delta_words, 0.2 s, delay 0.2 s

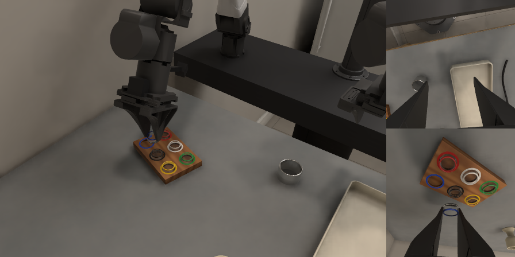R -75 412 477, -20 89 -40, 89 0 -45, 24. L 322 338 412, -3 100 -2, 75 1 -66, 75. Camera 480, 1 64 77, 100 -1 0

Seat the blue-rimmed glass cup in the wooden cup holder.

R left 22 down 20 away 28 tipaway 5 cw 4 tipright 3 close 2 L right 0
